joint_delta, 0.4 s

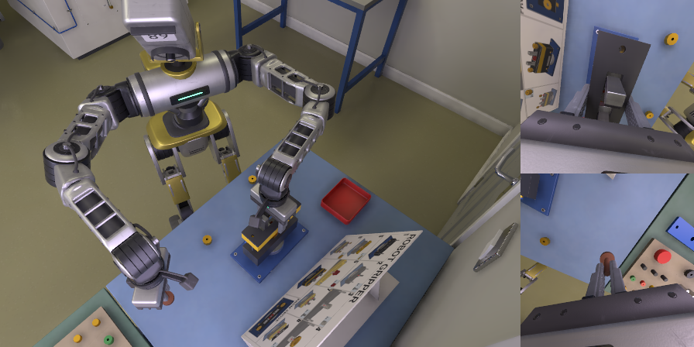R joints 112 24 -114 48 -66 93 -43, 589 -244 193, 0 0 -100, 90 -44 0, 11. L joints 99 17 -89 72 -83 96 -13, 515 65 150, 0 0 -100, -94 -35 0, 58. Torso joints 371. Base. Camera 887 -154 965, -52 26 -81, 44 90 0

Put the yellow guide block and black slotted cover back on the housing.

R502503500505500499502495 L489503496509492489504487 B500500500
